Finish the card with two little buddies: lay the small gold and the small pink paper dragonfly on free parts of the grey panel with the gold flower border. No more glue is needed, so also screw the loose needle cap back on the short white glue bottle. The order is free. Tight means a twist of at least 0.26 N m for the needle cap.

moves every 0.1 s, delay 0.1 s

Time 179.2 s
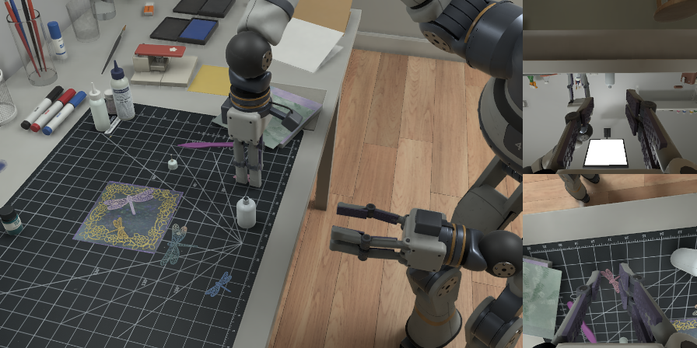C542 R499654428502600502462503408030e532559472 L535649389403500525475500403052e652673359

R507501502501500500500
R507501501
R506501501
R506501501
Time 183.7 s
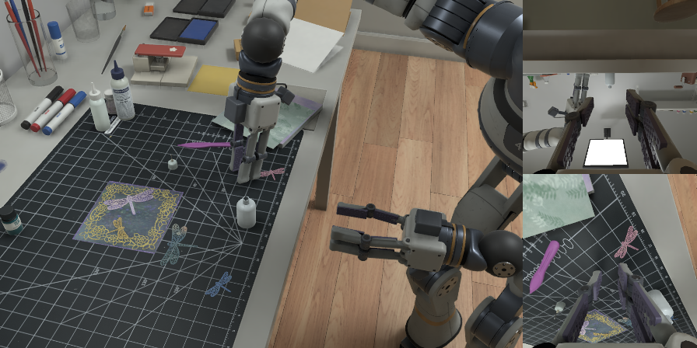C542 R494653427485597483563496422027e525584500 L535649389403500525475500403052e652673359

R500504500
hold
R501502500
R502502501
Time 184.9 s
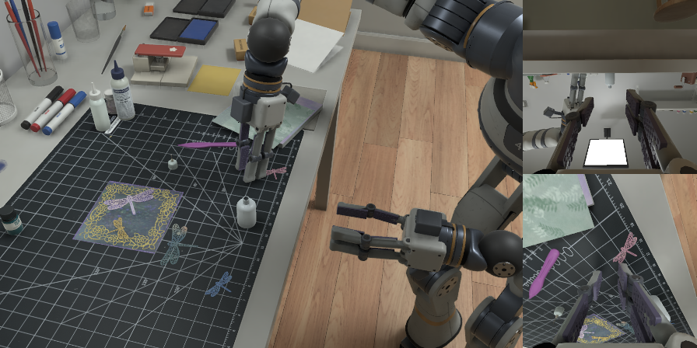C542 R497654429485597482564496423027e525584502 L535649389403500525475500403052e652673359

R504501504
R503501504500501500500
R503501503
R504501503
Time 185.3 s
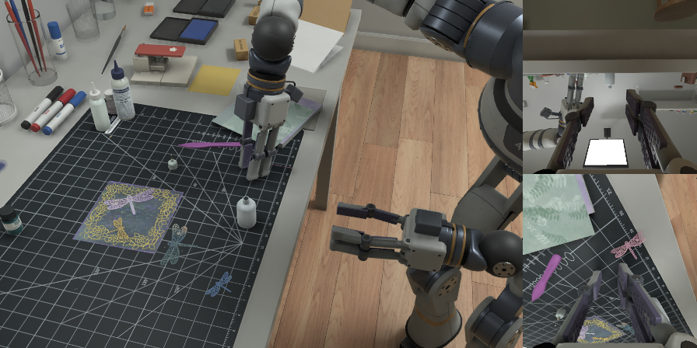C542 R498654430485597482563496423027e526585504 L535649389403500525475500403052e652673359

R504501504
R504501504
R504501503501501500500
R504501503
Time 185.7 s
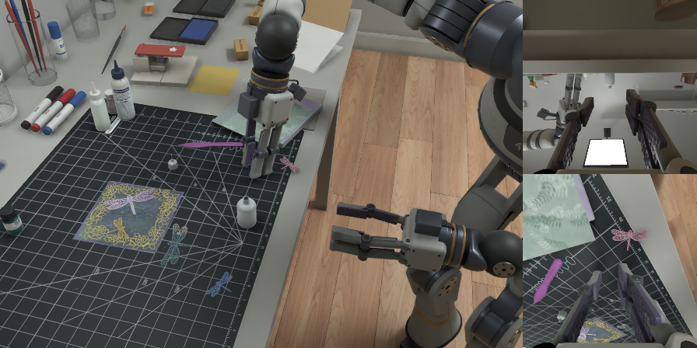C542 R500654432485597483563496422027e527585505 L535649389403500525475500403052e652673359

R503501503
R502501503
hold
hold
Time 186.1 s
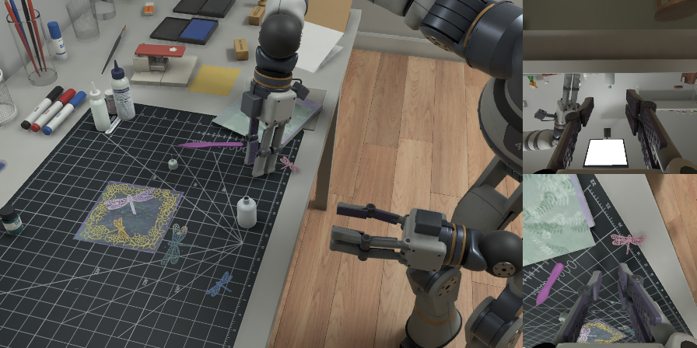C542 R501654432485597483562496422027e527585506 L535649389403500525475500403052e652673359

hold
R500496500500500500500
R502493499500502499500e500501501
R505494499501507498500e498503498
R510498499501512497500e497505497
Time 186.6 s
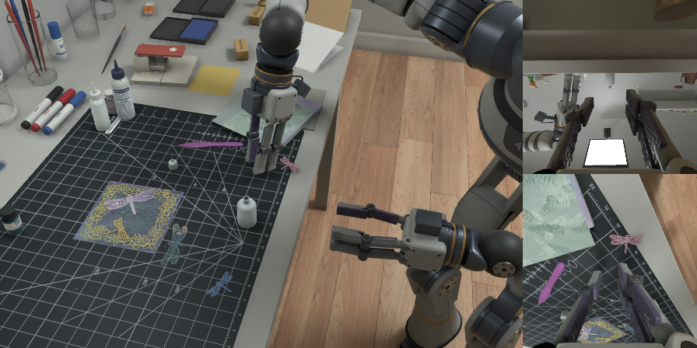C542 R502652432485598484560496420027e527585507 L535649389403500525475500403052e652674359

R513500499502516496500e496504495
R514501499502518496500
R515502499502519495500
R516501499502519495500
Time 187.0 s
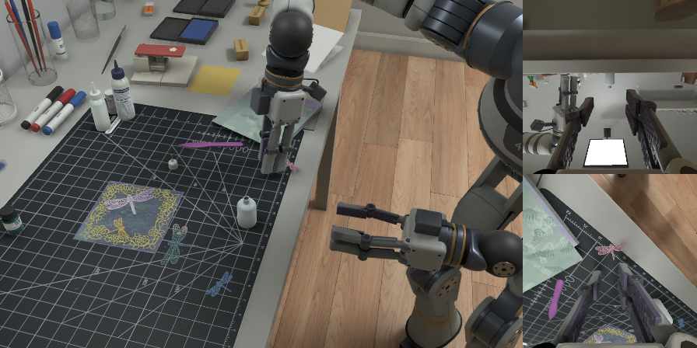C542 R508652432488599490536495407027e526586504 L535649389403500525475500403052e652674359

R516501499502518495500
R516501499501518495500
R516501499501519495500
R516500499502519495500
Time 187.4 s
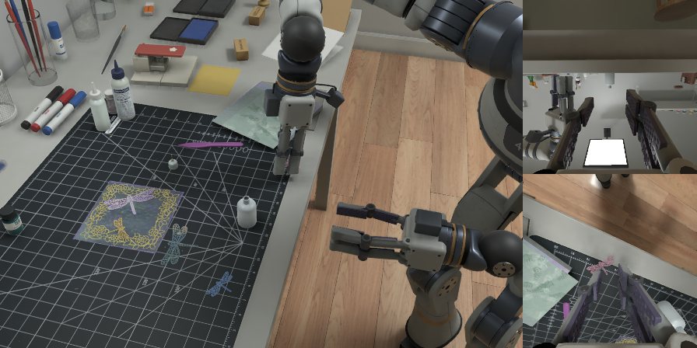C542 R514653432492600495513496401027e525584501 L535649389403500525475500403052e652674359

R516501499502519495500
R515501499502518495500
R514501499501516495500
R511501499501513496500e498502497
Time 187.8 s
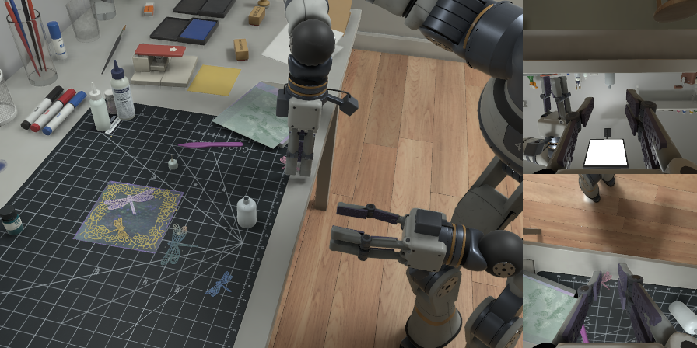C542 R521653431498600499483499401027e525581498 L535649389403500525475500403052e652674359

R506501500501508498500e498503497
R502500500e499501499
hold
hold
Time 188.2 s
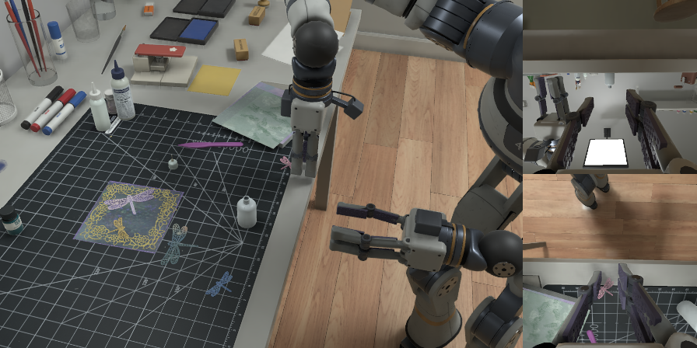C542 R523653431500600500476500403027e524582497 L535649389403500525475500403052e652673359

hold
R500503500
R500505500499499500500
R500506501
R500505502500499499500
